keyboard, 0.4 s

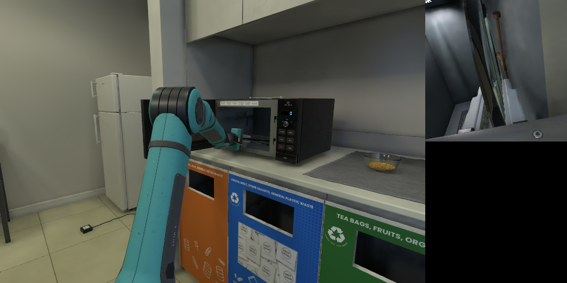R 193 209 1252, 72 12 69, -8 99 -8, 18. Base. Camera 1187, 0 17 98, 100 1 0

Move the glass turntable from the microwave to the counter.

> r3 i3 l3 x18
